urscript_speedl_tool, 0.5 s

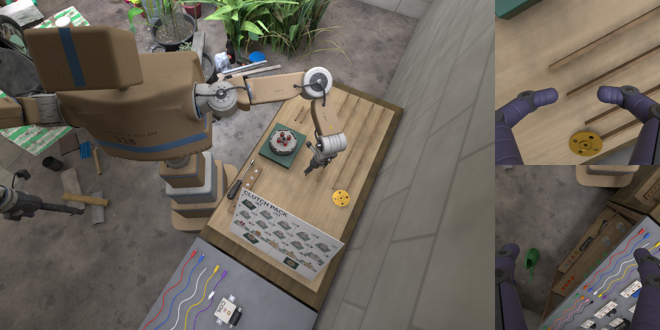R -596 687 144, 0 100 0, 100 0 4, 126, tips 0 -74 146, 0 74 147. L 271 1027 420, 7 99 14, 81 -14 57, 39, tips 0 28 130, 0 -28 131. Base. Camera 1961, -4 92 39, 100 4 0

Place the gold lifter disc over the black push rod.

speedl(in_tool([-0.001, 0.000, 0.000, 0.00, 0.00, 0.00]), a=5) # right
rq_move(0) # right
set_thumb([0.000, 0.000, 0.000]) # right
set_index([0.000, 0.000, 0.000]) # right
speedl(in_tool([-0.232, 0.010, 0.039, -0.07, -0.15, -0.39]), a=5) # left
rq_move(176) # left
set_thumb([0.000, 0.000, 0.000]) # left
set_index([0.000, 0.000, 0.000]) # left
set_base([0.000, 0.000, 0.000])
